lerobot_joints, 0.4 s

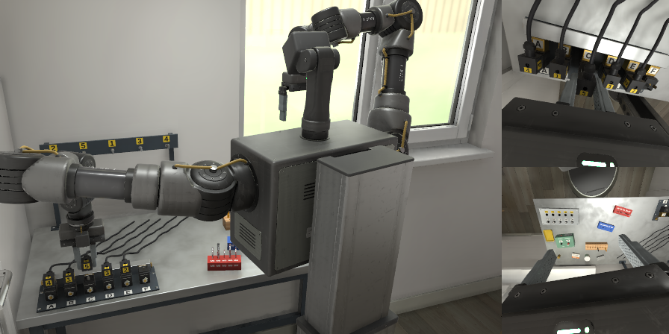R joints 159 26 -97 126 -64 63 -158, 284 -138 477, 0 0 -100, 0 100 0, 110. L joints 110 68 -124 115 -73 0 -58, 413 469 98, 1 0 -100, -22 -98 0, 27. Torso joints 725. Base. Camera -702 637 806, 79 -49 -37, -52 -85 2
{"right_j1.pos": 158.7, "right_j2.pos": 25.9, "right_j3.pos": -96.7, "right_j4.pos": 125.9, "right_j5.pos": -63.8, "right_j6.pos": 62.9, "right_j7.pos": -157.7, "right_grip.pos": 100, "left_j1.pos": 110.3, "left_j2.pos": 68.2, "left_j3.pos": -124.2, "left_j4.pos": 114.8, "left_j5.pos": -72.7, "left_j6.pos": 0.2, "left_j7.pos": -58.0, "left_grip.pos": 25, "t1.pos": 725.4, "forward.pos": 0.0, "left.pos": 0.0, "turn_left.pos": 0.0}

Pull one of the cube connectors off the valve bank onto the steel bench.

{"right_j1.pos": 158.8, "right_j2.pos": 25.9, "right_j3.pos": -96.5, "right_j4.pos": 126.0, "right_j5.pos": -63.7, "right_j6.pos": 63.0, "right_j7.pos": -157.4, "right_grip.pos": 100, "left_j1.pos": 118.4, "left_j2.pos": 75.9, "left_j3.pos": -118.5, "left_j4.pos": 122.8, "left_j5.pos": -74.9, "left_j6.pos": -1.4, "left_j7.pos": -58.4, "left_grip.pos": 0, "t1.pos": 725.4, "forward.pos": 0.0, "left.pos": 0.0, "turn_left.pos": 0.0}
